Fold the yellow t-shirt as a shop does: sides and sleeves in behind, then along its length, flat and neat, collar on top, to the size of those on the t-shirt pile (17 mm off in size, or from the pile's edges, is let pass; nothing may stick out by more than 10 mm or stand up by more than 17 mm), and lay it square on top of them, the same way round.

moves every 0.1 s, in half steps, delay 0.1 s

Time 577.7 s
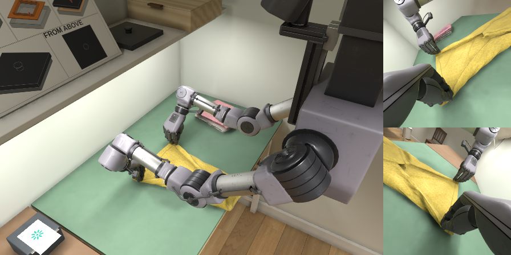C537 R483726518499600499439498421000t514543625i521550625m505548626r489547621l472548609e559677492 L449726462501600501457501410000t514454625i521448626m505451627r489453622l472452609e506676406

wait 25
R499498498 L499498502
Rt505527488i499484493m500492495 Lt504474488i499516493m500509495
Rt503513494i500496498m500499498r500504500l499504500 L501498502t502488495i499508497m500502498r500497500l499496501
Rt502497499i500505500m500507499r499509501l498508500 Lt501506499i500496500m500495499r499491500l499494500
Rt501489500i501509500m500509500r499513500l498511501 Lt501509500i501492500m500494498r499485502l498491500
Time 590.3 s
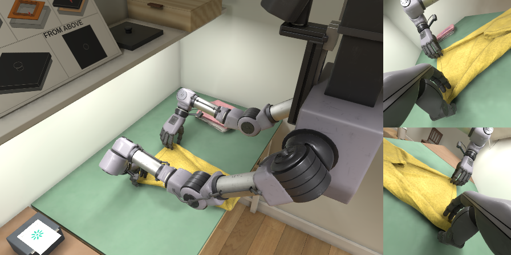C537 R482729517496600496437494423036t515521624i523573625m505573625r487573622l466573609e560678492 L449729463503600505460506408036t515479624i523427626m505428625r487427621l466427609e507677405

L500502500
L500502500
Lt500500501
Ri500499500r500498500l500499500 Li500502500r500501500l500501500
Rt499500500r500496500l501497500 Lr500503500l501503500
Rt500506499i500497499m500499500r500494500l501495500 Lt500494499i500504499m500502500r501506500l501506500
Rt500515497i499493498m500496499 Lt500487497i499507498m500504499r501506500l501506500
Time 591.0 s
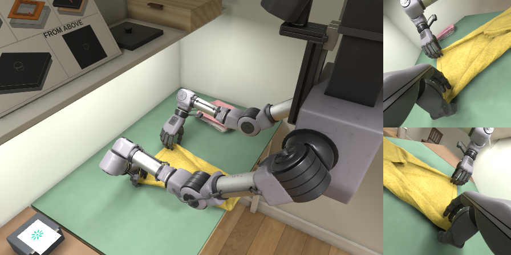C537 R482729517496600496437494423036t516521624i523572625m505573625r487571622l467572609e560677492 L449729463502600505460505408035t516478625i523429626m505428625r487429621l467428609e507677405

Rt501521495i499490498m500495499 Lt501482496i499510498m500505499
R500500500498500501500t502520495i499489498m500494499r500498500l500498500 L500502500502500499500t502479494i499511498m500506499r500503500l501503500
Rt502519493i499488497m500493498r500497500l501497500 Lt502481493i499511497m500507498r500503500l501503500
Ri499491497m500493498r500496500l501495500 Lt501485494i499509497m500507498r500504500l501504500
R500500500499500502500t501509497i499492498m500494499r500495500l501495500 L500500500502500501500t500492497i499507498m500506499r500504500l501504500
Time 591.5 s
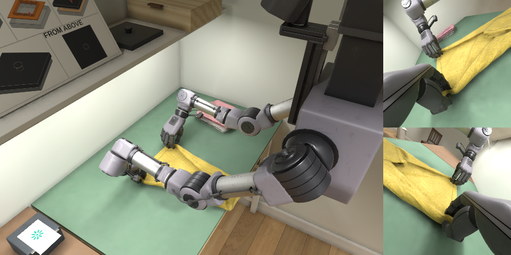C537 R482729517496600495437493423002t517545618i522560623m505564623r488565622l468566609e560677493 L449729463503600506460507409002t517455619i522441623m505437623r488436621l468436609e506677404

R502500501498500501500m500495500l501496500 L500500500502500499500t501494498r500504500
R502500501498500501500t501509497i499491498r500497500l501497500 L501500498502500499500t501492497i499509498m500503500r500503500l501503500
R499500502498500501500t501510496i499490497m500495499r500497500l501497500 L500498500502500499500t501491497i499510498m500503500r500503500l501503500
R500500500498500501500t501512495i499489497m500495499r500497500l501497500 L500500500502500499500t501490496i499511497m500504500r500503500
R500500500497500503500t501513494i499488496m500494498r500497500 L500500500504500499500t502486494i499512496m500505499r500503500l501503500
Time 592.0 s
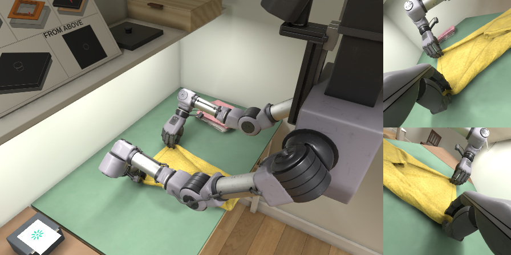C537 R482729517495600493437491423000t517545620i522560624m505560624r488560622l469560609e561677493 L449729463504600508460509409000t516456620i522441624m505441623r488441622l469440609e506677404

R500500500497500503500t501514494i499487496r500497500l500498500 L499500498505500497500t502484493i499514495m500505499r500503500l501503500
R502500501497500503500t501515493m500494498l500498500 L501502498505500497500m500505499
R499500502497500503500i499486495r500498500 L500500500t502484493r500502500
Rt501516493m500493498l500498500 Lt502483492i499516494m500505498r500502500l500502500
Lm500505498r500502500
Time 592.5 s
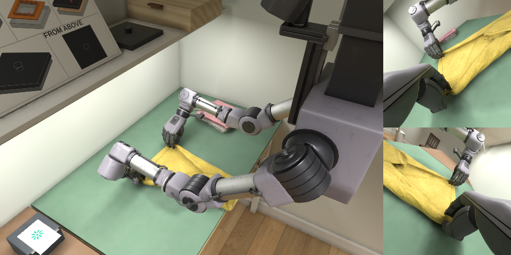C537 R482729517492599490437487423000t517545620i522559625m505560624r488556622l470557609e562678494 L449729463505599511460513409000t516455620i522441625m505443624r489445622l470444609e506678402

Rr500499500 Lr500502500
Rt501517492i499485494m500492497r500498500l500499500 Li499516494m500506498l500501500
Lt503483492
Rl500499500 Li499517494l500501500
Lr500501500
Lt503482492l500501500
Li499517493m500506497
R501500498 Lr500501500l500501500
R501498498 L500498500t503481491i499518493
R501496498 L501496502m500507497l500501500
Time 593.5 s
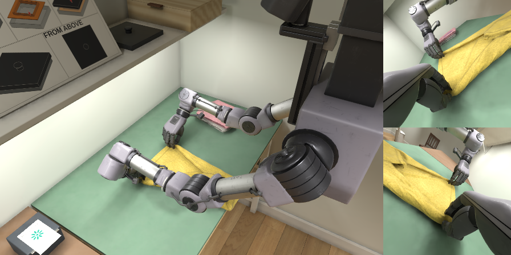C537 R482729517492599490437487423000t517545621i522559625m505559625r489554622l470555609e562678494 L449729463505599511460513409000t515455621i521441626m505444624r489448622l471447609e506678402

R501492498500498500500 L501492502r500501500
R499490496 L503490505502502499500
R498488493498498501500 L503488505
R498486493498498501500 L502486507502502501500
R496484493498496501500 L505484510502504499500
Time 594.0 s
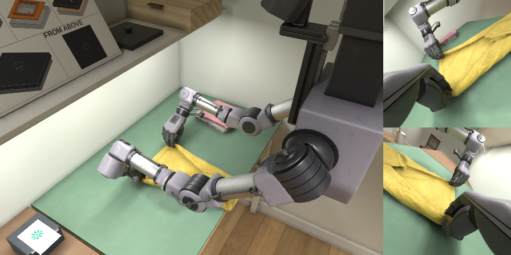C537 R481727516491599489438486423000t517545621i522559625m505559625r489554622l470555609e562678494 L450727464506599512460514410000t515455621i521441626m505444624r489449622l471447609e506678403

R494486492498496501500 L507484512502504499500
R490486491498496501500 L502484513502504499500
R490488491498496501500 L504488514502504499500
R490490491497496503500 L504492514505504497500
R490494491495496503500 L506494514505504497500
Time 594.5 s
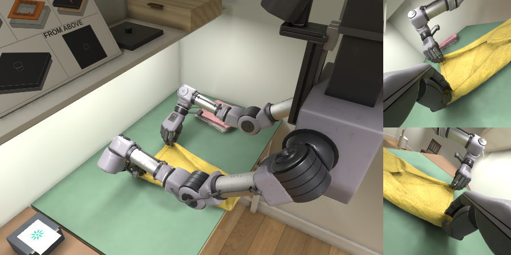C537 R480723514490599487441484421000t517545620i522559625m505559625r489554622l470555609e560677494 L451723467507599514457516411000t515455621i521441626m505444624r489449622l471447609e505676404

R491494489495496503500 L506496516502504499500
R488494490497496503500 L505496518502504499500
R488496490497496503500 L507496519505504497500
R489498488498496501500 L508498517505504497500
R491500489498496501500 L508498517502504499500
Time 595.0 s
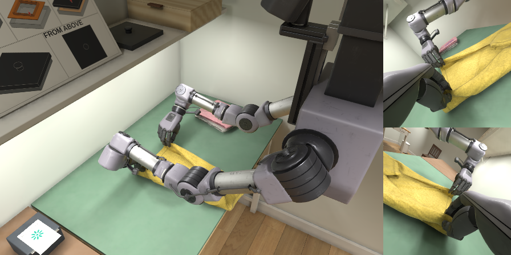C537 R477722511488598483444479420000t517545620i522559625m505559625r489554622l470555609e558674494 L453722472510598518454520414000t515455621i521441626m505444624r489449622l471447609e504673407

R490500491497496503500 L505498518502504499500
R490500491495496503500 L506502516505504497500
R490502491 L506504516
R491506489497498503500 L506504514502502499500
R490506491497498503500 L506506514502502499500
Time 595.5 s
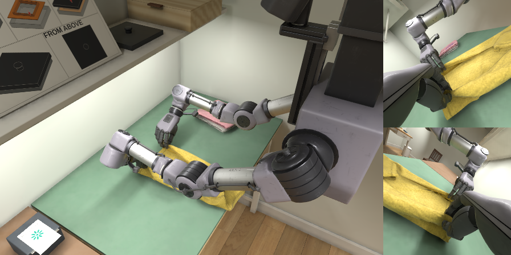C537 R474722508487597480447476418000t517545620i522559625m505559625r489554622l470555609e555671494 L454722476512597521451524416000t515454621i521441626m505444624r489449622l471447609e503670409

R492506493498498501500 L506506514505502497500
R493506494498498501500 L503504511
R495506494498498501500 L502504507502502499500t503481491
R497504495 L505506506
R497502497 L501504504
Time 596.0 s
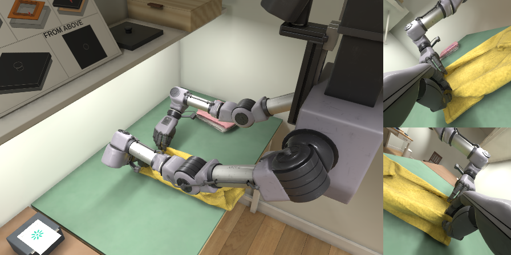C537 R472724506486596477450473418000t517545620i522560625m505559625r489554622l470555609e553668495 L456724480514596523450527418000t515454621i521441626m505444624r489449622l471447609e502667411

Li498519493l500501500
hold
L500500500
Lt503480490m500508497r500501500
hold
R498500499498500501500 L501500502
L501500502502500499500i498519492
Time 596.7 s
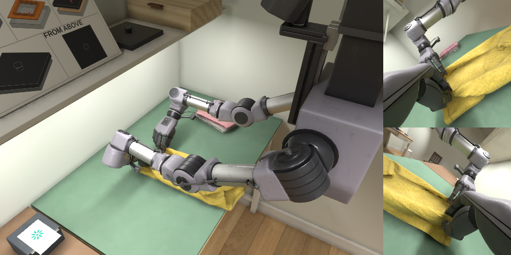C537 R472724505486596477450473418000t517545620i522560625m505559625r489554622l470555609e553668495 L456724480514596523450527418000t515455621i521442626m505445625r489450622l471448609e501666412

R497500497498500501500 L503500505l500501500
R496502493497500503500 L503502505505500497500
R494502492495500503500 L504502507505500497500
R494504492495500503500 L502504507505500497500
R493504494495500503500 L503506509505500497500
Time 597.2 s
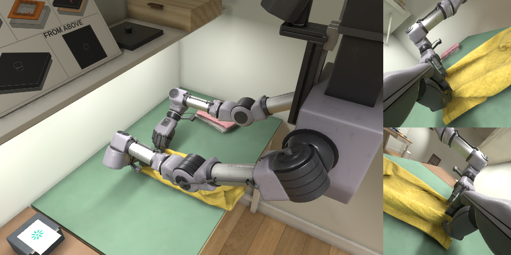C537 R471724504484595474450469419000t517545620i522560625m505559625r489554622l470555609e552667495 L457724481516595526451531419000t515455621i521442626m505445625r489450622l471449609e501665412

R493506494495500503500i499484494 L503506509505500497500
R493506494497500503500 L502506507505500497500
R495506494497500503500 L500506506
R497506495l500499500 L501504502e478460510
R498504499t502518492e492484506 Le486468506
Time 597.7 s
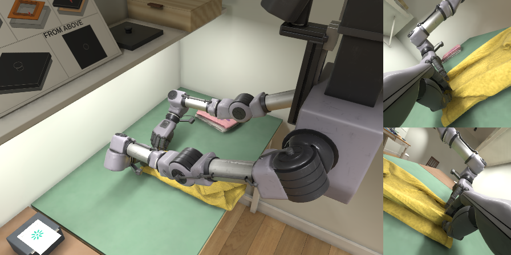C537 R469726502482594470451465420000t517545621i522559625m505559625r489554622l470555609e550663497 L458726484518594530451535420000t515455621i521442626m505445625r489450622l471449609e498659413

Re495494503 L500500500
Le496496501
Ri499483494m500491497r500499500e499500502 L502502499501500498500
hold
hold
